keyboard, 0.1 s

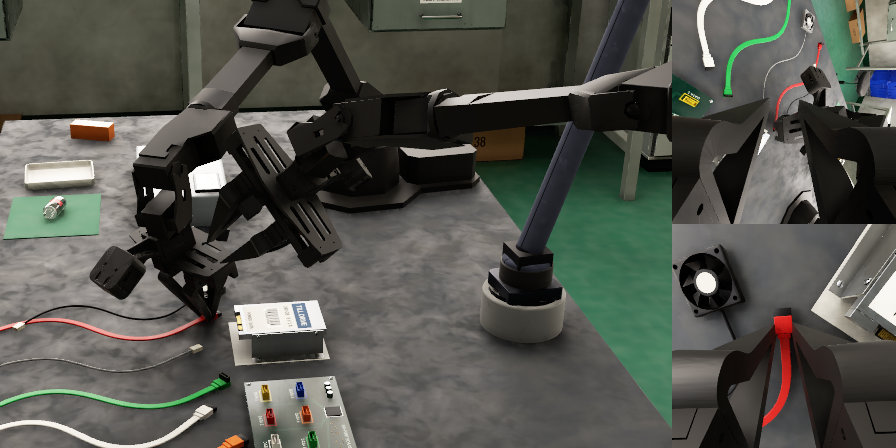R -147 650 1186, 19 96 19, 71 0 -71, 13. L -102 485 1027, -64 73 25, -57 -66 49, 24. Camera 664, 1 41 91, 100 -2 0

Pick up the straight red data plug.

R> d2 r11 s3 e2 l1 x5
